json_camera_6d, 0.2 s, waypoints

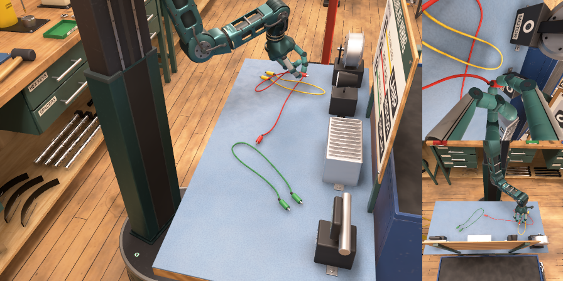R 298 -228 1337, 62 68 39, 60 -9 -80, 21, tips 0 29 104, 15 8 151, -9 5 149. Base. Camera 779, -6 -77 -64
{"arm": {"position": [0.298, -0.228, 1.337], "rotation": [0.510, -0.724, 0.465, 0.598, -0.090, -0.796], "gripper": 0.021, "thumb": [0.000, 0.029, 0.104], "index": [0.015, 0.008, 0.151], "middle": [-0.009, 0.005, 0.149]}, "base": [0.000, 0.000, 0.000]}

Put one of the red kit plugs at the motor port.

{"arm": {"position": [0.316, -0.252, 1.364], "rotation": [0.356, -0.785, 0.507, 0.681, -0.154, -0.716], "gripper": 0.006, "thumb": [0.000, 0.029, 0.104], "index": [0.000, 0.000, 0.142], "middle": [0.004, -0.003, 0.139]}, "base": [0.000, 0.000, 0.000]}
